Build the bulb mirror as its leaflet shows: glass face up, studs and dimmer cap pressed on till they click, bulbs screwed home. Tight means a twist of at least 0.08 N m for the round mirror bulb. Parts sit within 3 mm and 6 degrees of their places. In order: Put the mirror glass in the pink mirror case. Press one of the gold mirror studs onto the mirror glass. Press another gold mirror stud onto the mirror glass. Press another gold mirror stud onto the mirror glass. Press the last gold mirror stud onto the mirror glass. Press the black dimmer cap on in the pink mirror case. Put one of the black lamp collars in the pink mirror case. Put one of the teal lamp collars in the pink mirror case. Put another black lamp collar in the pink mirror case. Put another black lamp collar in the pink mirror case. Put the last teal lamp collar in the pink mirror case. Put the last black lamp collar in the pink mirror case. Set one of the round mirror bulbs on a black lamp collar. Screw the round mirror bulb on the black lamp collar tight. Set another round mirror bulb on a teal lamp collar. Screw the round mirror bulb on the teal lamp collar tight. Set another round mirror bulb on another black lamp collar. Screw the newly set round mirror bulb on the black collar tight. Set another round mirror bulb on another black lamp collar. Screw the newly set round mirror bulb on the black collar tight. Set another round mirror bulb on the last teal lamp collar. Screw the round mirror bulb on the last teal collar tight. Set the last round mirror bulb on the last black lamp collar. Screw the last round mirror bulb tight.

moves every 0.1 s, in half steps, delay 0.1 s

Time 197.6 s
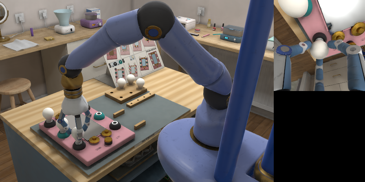C528 R447650453500600500600500494044t500470646i527515646m475515647e505546430

R496502503498406498500t500494500m495503500
R496502501498392500500t500496500i502502501
R496502501500388500500
R496502503500388500500
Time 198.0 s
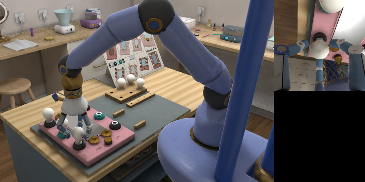C528 R447650453500600500582500557054t500465647i530517646m470518647e506544435

R496502503498390500500
R496502503498390500500
R496502501500388500500
R496502501500388500500e535472506
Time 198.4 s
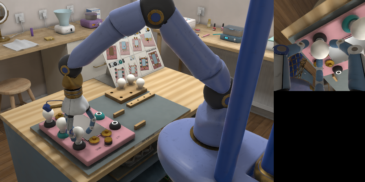C528 R447649453500600500511500599054t500465646i530517647m470518647e507542442

R496502503498390498500
R496502503498390498500
R494502503498390500500
R496502501500390500500
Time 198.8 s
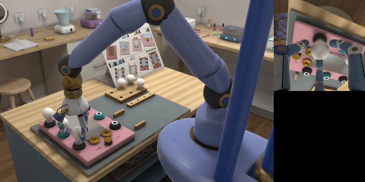C528 R447649453500600500425500566054t500465646i530517647m470518647e507541450

R496504501500388500500
R496504501498388500500
R496502503498390498500
R496502503500390498500
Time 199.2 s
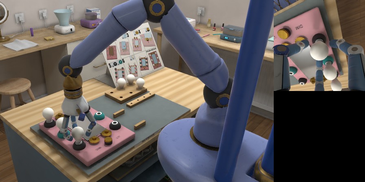C528 R447649453500600500401500487054t500465646i530517647m470518647e508541456

R496502501500390500500
R496502501498390500500
R496502501498388498500
R496502501498388498500
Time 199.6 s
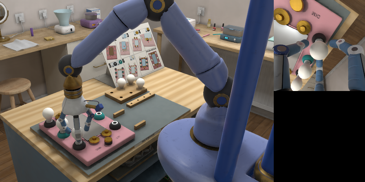C528 R447649453500600500436500423054t500465646i530517647m470518647e508542461

R496504501498390500500
R496504501500390500500e529478501
R496502501500390500500
R496502501498390500500
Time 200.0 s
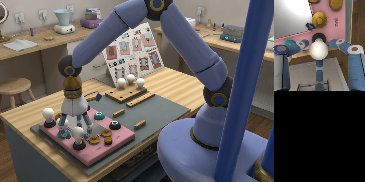C528 R447650453500600500526500403054t500465646i530517647m470518647e508544468

R498502502498388500500
R496502501498388500500
R496502499498390500500
R496502501498390500500
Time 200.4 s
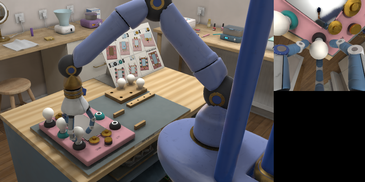C528 R447650453500600500584500446054t500465646i530517647m470518647e509545474

R496502501498396500500
R496502501500436500500
R494502501500478500500
R496502501
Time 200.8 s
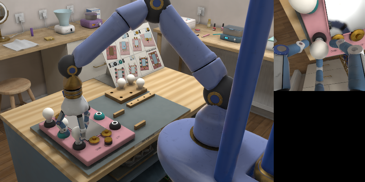C528 R447650453500600500600500504054t500465646i530517647m470518647e508548480

hold
Rt500503500i497498500m502498500
R496502501500504500500t500505500i495497500m504497500
R494502501500506500500m504497500
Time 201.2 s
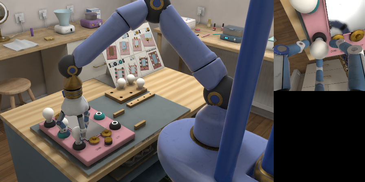C528 R447650453500600500600500504051t500466646i529517647m471517647e509548480

R494500501500506500500t500505500i495497500m504497500
R496500501t500505500i495497500m504498500
Rt500505500i499500500m505498500
R496502501498508500500t500499500m505498500
